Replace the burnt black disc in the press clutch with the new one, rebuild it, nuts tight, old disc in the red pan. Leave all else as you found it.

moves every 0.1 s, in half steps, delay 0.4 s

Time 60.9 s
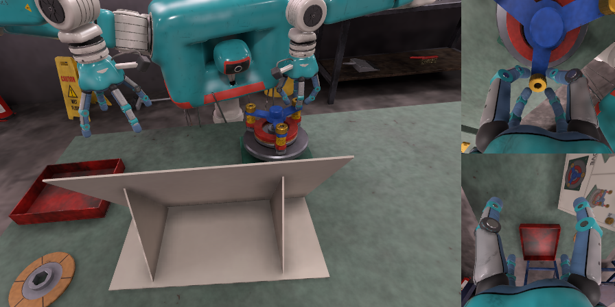C540 R432562365500600500433500426126t500427623i572500623m500572623r428500623e365509392 L537581402501600500402501520037t500525623i525500623m500475623r475500623e604523426

L501498503500578500500
L499498502500546500500
L499496502500518500500
hold
hold
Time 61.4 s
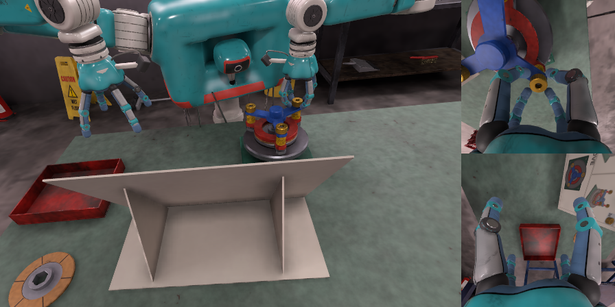C540 R432562365500600500433500426126t500427623i572500623m500572623r428500623e365509392 L537581402500600500465500594037t500525623i525500623m500475623r475500623e605526426

Lt500497500i497500500m500503500r503500500
L500498500t500495500i495500500m500506500r506500500
Lt500495500i495500500
Lt500495500i495500500m500506500r506500500
Lt500495500i495500500m500506500r506500500
Li495500500m500504500r501500500
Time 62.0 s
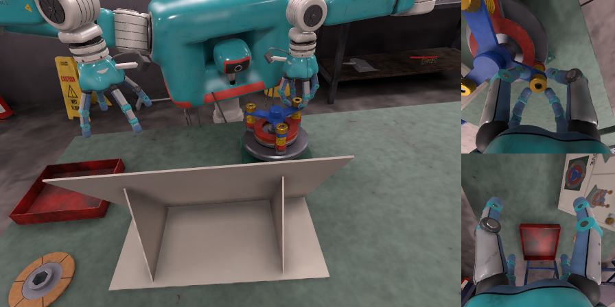C540 R432562365500600500433500426126t500427623i572500623m500572623r428500623e365509392 L537581402500600500479500598036t500525623i525500623m500475623r475500623e605527425

Lt500498499i497500499m500504498r504500498
Lt500494497i492500496m500510495r510500495
L499498502500498500500t500492495i489500494m500513493r514500493
L499498502500472500500t500492496r513500495
L499496502500440500500m500511495r512500495
L499496502500414500500
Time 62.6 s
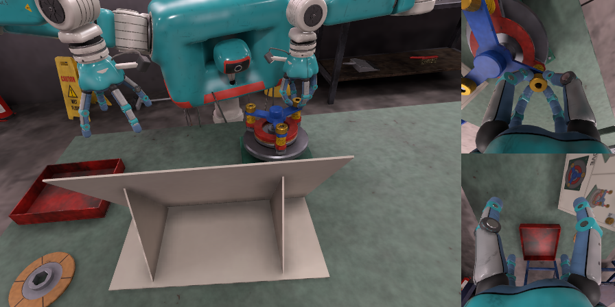C540 R432562365500600500433500426126t500427623i572500623m500572623r428500623e365509392 L537581402500600500479500598025t500519624i519500624m500481624r480500624e605527425

L499496502500396500500e498480503
L499496502500388500500
L499496502499386497500t500492496i489500495m500513494r513500494
L499496502499384497500t500491496i487500494m500514493r515500493
L499498502500386500500t500489495i486500493m500516492r516500492
